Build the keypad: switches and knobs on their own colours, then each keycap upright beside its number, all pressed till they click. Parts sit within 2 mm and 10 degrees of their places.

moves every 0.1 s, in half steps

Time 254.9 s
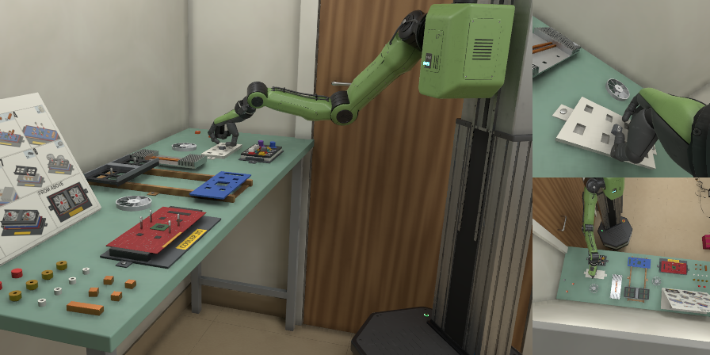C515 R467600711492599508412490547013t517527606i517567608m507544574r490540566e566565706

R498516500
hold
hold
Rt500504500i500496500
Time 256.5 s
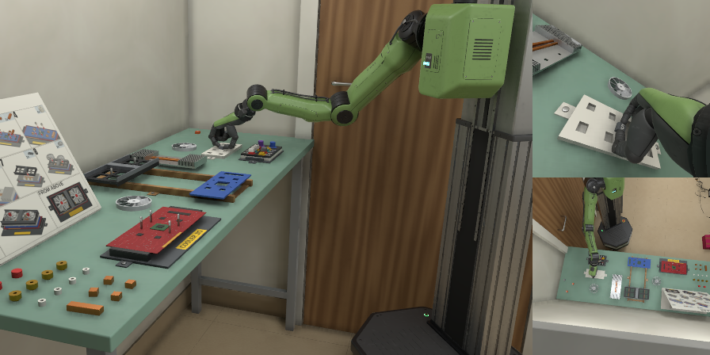C515 R467603711492599507412490547005t518532607i518560608m507544569r490540561e566565705

R498466500502502500500
R496446499t500506497m500500497r500501497
R498436498502502502500
R502436498504502501500m500500497r500501498
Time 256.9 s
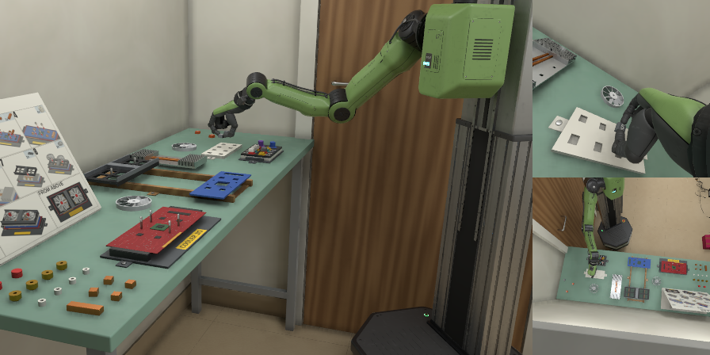C515 R467591711491599509413488548005t518532607i518560608m507544565r490541557e564563706

R502442500
R502456500502502500500m500501498r500501499
R502476500
hold
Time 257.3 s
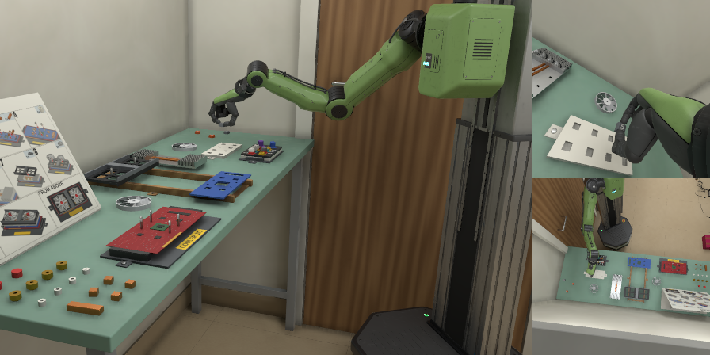C515 R467583711492599510414488549005t518532607i518560608m507545563r490542556e562561707

hold
hold
R516500487502496500500
R536502473502492502500
R560506459505488503500
